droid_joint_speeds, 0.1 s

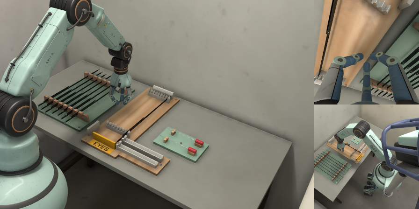R joints 15 40 94 3 39 -90, 506 -143 70, 0 -1 -100, 29 96 -1, 19, tips 0 -17 147, 15 9 146, -15 9 146. Torso joints 284. Base. Camera -728 -626 989, 79 20 -58, 28 -96 5

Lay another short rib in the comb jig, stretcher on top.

[-0.43, -0.02, 0.00, -0.08, 0.01, 0.49, 0.87, 0.000, 0.000, 0.000, 0.000, 0.000, 0.000, 0.000, 0.000, 0.000, 0.000, 0.000, 0.000, 0.00]
